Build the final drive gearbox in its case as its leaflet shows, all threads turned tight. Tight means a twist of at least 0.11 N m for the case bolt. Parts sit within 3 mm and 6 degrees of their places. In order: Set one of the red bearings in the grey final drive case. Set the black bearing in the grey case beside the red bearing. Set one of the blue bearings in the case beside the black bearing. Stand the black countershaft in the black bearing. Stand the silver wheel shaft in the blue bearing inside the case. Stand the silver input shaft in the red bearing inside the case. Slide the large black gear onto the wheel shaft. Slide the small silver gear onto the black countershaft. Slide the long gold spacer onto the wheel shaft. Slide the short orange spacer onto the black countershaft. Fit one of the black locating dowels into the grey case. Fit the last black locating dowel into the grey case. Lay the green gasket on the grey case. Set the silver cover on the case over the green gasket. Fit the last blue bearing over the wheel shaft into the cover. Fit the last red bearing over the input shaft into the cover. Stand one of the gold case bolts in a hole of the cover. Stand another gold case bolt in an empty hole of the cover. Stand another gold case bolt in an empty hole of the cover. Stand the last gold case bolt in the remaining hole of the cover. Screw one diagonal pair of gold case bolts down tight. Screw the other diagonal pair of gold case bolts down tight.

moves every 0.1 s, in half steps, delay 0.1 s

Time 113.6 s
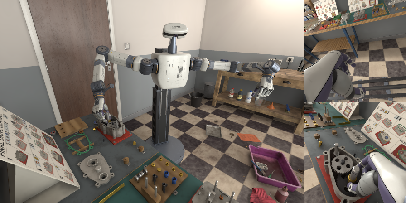C524 R432617439539592493484499401015t515526624i515567626m507545565r490541559l478540553e406532536 L670589471471595510533501594041t515492624i515415626m507456574r490460566l478461560e678559566

Rm500500502
Rm499500502r500500502l500500502
Rr500500502
R500498500r500500502l501500502
R500490500m500500502r500500502l501500502
R500480500m500500502r500500502
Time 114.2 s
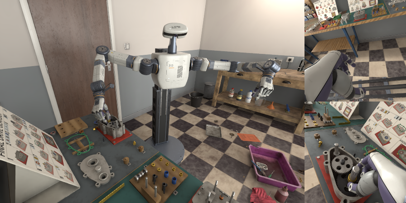C524 R432617439539592493484499401015t515526624i516568626m506544571r490540564l478540557e406532536 L670589471471595510533501594041t515492624i515415626m507456574r490460566l478461560e678559566

R500470500m500500502r500500502
R500462500m500500502l500500501
R500452500
R500444500
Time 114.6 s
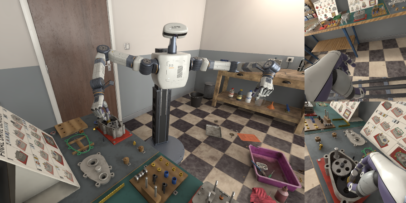C524 R432611439539592493484499401015t515526624i516568626m506544573r490540566l479539559e406530539 L670589471471595510533501594041t515492624i515415626m507456574r490460566l478461560e678559566

R500438500m500500501
R500438500
R500444500
R500454500
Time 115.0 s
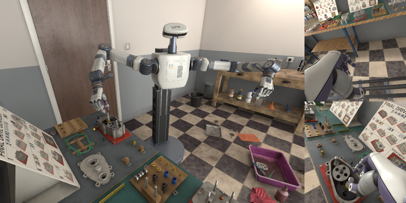C524 R431599439539592493484499401015t515526624i516568626m506543574r490540566l478539559e408528543 L670589471471595510533501594041t515492624i515415626m507456574r490460566l478461560e678559566

R500472500
hold
hold
hold
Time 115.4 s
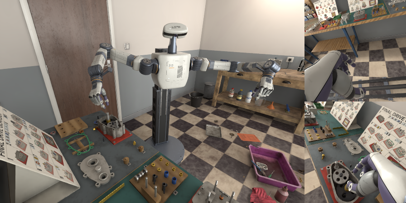C524 R432592439539592493484499401015t515526624i516568626m506543574r490540566l478539559e409527545 L670589471471595510533501594041t515492624i515415626m507456574r490460566l478461560e678559566

Rt499499500i499501500
R500500500t500491501i499511501
Rt499477502i499522501
Rt500471500i500532498
Rt501473498
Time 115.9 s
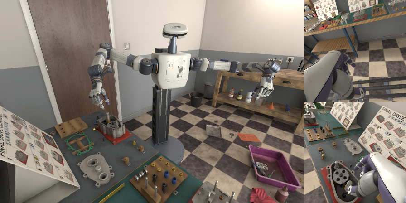C524 R432592439539592493484499401038t515511626i514585627m506544574r490540566l478539559e409527545 L670589471471595510533501594041t515492624i515415626m507456574r490460566l478461560e678559566

Rt501482497i501515497
hold
hold
hold
R482514495500506507500t500511501i500489502
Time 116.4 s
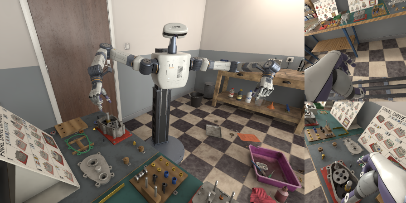C524 R432593439539592493484499401071t515489623i515606624m506544574r490540566l478539559e409527545 L670589471471595510533501594041t515492624i515415626m507456574r490460566l478461560e678559566

R461532490503514514500
R441548484505520521500t500513500i500487500
R430554481507524525500t500510495i500489492e519430426
R424558480509526526500t500511489i500489488e527422404
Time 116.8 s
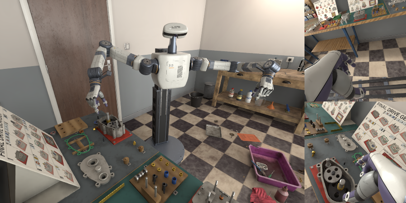C524 R424598437530595492476499403054t516500624i515593626m506544574r490540566l478539559e410521540 L670589471471595509533501594041t515492624i515415626m507456574r490460566l478461560e678559566

R429558480510524524500t500512484i501489484e517454408
R430560479510524524500t500510487i501490489e491510436
R425560478510526524500t500509493i500493496
R427558479510528524500t500505498i500498501m500500499r500500499l501500499
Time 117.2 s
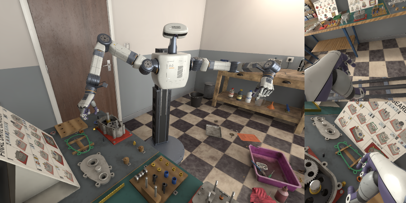C524 R409611433512599496460501408030t516515609i516577609m506544574r490540566l478539559e412513523 L670590471471595510533501594041t515492624i515415626m507456574r490460566l478461560e678559566

R435556482511524522500t501505499i501497499m501500500r500501500l501500500
R454548486509518518500t500505498i501493497m500500499r500500499l500500499
R472542491507514512500t500499499i500497498l500499500
R486528495503508507500t500500499i500497499r500499500
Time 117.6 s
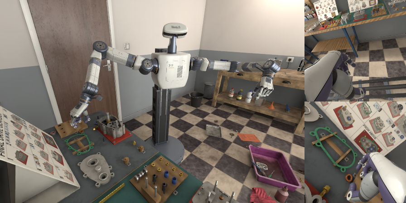C524 R395623429497600502445500416021t516522607i517572608m507544574r490540566l479539559e408525515 L669589471471595510533501594041t515492624i515415626m507456574r490460566l478461560e678559566

R494512498t500497500i499502500m500500501r500500501l500500501
Rt501500500i500499500
Rt501501501i500502501
hold
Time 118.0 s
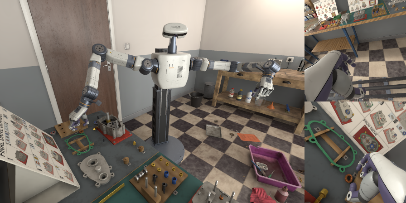C524 R393626428494600503442499418021t517521606i517570607m506544574r490540566l478539560e407528513 L669589471471595510533501594041t515492624i515415626m507456574r490460566l478461560e678559566

Rt500501500
R500504500
R500516500
R502528501
